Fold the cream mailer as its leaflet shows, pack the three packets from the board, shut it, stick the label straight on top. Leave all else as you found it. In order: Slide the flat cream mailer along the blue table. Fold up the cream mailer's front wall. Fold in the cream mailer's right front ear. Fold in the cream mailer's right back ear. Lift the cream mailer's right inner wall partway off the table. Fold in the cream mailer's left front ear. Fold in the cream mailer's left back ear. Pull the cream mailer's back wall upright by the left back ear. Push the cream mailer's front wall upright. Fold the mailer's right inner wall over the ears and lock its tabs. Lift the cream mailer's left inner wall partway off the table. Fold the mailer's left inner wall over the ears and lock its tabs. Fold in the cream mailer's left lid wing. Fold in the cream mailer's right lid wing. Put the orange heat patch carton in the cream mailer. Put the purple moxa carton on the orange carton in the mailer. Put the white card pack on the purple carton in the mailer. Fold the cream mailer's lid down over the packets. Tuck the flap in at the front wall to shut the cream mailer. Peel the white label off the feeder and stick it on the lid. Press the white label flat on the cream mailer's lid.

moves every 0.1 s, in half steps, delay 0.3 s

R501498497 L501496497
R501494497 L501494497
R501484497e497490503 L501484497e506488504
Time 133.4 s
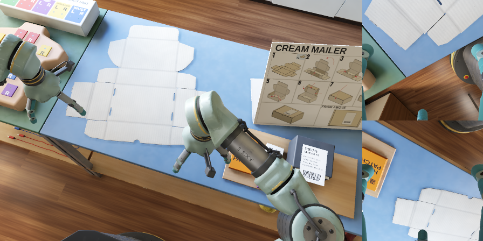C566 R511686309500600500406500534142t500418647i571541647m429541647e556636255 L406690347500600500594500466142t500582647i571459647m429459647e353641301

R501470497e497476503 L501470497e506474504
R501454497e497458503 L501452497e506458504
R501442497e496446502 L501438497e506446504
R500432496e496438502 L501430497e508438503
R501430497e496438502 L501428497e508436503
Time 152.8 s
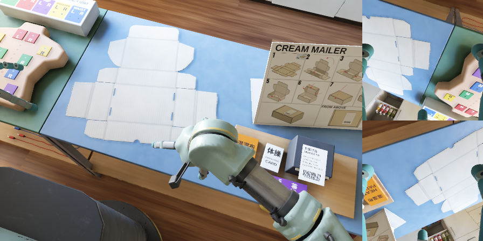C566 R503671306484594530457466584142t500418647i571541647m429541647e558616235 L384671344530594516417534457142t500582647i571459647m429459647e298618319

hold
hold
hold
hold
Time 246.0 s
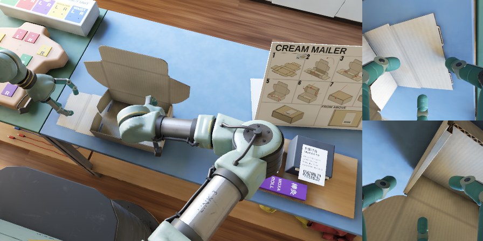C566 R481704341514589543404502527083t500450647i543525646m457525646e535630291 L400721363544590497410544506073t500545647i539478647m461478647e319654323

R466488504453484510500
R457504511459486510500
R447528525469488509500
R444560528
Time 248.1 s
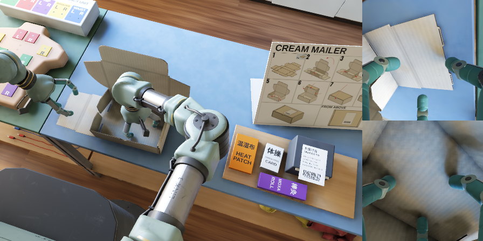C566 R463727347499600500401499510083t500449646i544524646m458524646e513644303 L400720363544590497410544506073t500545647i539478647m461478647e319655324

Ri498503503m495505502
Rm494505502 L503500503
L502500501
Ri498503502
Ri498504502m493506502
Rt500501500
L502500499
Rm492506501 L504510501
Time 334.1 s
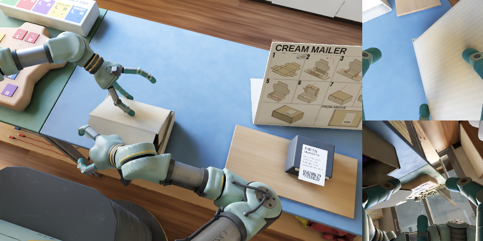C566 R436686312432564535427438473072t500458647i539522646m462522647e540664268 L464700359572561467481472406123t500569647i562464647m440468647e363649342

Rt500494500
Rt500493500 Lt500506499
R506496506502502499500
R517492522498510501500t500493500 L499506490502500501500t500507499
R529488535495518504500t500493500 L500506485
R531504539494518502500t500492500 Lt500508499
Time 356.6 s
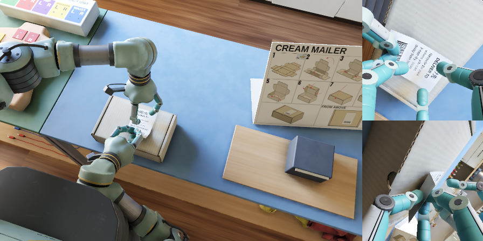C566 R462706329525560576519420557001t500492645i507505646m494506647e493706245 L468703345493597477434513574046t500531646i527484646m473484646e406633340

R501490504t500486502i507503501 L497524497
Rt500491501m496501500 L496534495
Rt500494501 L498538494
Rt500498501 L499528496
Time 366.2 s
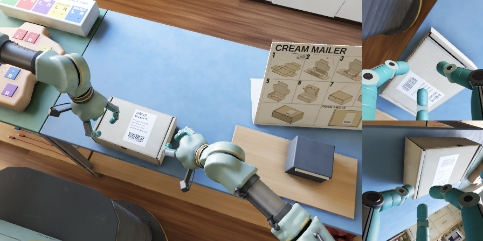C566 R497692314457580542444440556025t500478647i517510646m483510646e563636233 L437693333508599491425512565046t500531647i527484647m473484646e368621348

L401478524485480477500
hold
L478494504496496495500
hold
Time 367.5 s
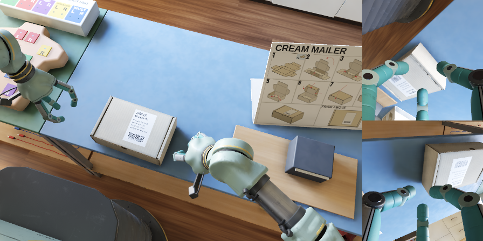C566 R505687307468588535441453566024t500480646i517510646m483510646e564629230 L413686341530594483419534547046t500531647i527484647m473484646e326624337

hold
hold
hold
R498498499
hold
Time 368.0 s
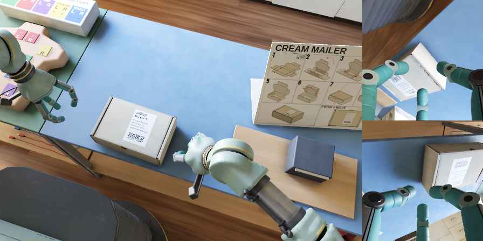C566 R505687307468588535441453566024t500480646i517510646m483510646e564629230 L413686341530594483419534547046t500531647i527484647m473484646e327624337

hold
hold
hold
hold
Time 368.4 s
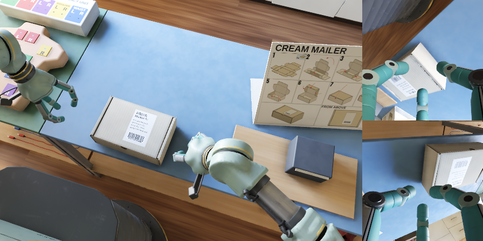C566 R505687307468588535441453566024t500480646i517510646m483510646e564629230 L413686341530594483419534547046t500531647i527484647m473484646e327624337

hold
hold
hold
hold
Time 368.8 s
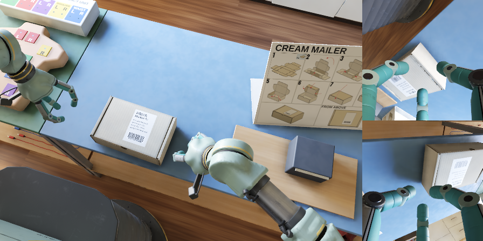C566 R504687307468588535441453566024t500480646i517510646m483510646e564629230 L413686341530594483419534547046t500531647i527484647m473484646e327624337

done
